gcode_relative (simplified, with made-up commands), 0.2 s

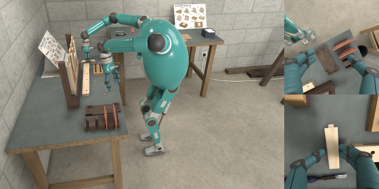R 546 -424 792, 0 -1 -100, 1 100 -1, 35, tips 0 -25 144, 12 26 146, -12 27 146. L 372 390 1004, -16 10 -98, 51 86 1, 84, tips 0 51 145, 12 -50 147, -12 -50 147. Base. Camera 431 1511 1703, -17 -80 -57, -98 20 1

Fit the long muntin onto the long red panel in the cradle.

T1 G91 G1 X-0.1 Y-2.9 Z-0.1 A0.0 B0.0 C0.0 S40.2
T1 M100 (thumb) 0.0 -4.0 1.5
T1 M100 (index) 0.0 2.8 0.7
T1 M100 (middle) 0.0 2.0 1.2
T2 G91 G1 X0.0 Y0.0 Z0.0 A0.0 B0.0 C0.0 S84.4
